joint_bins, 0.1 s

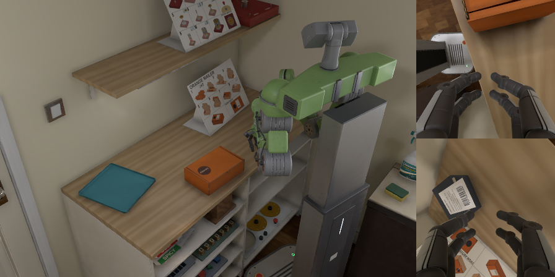R joints 9 -4 44 84 134 123 -22, 576 -292 122, 41 -12 -90, -77 49 -41, 39, tips 19 -27 147, 18 28 147, -18 27 147, -18 -27 147. L joints -34 -36 80 67 123 144 -26, 363 5 73, 0 0 -100, 100 -6 0, 16, tips 18 16 147, 18 -16 146, -18 -15 146, -18 15 146. Torso joints 745. Base. Camera -868 1191 1357, 66 -47 -58, -58 -81 0

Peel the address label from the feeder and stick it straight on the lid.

141 129 124 129 148 112 105 79 128 128 128 128 128 128 128 128 128 128 128 128 128 128 128 128 128 128 128 33 128 128 128 128 128 128 128 128 128 128 128 128 128 128 128 128
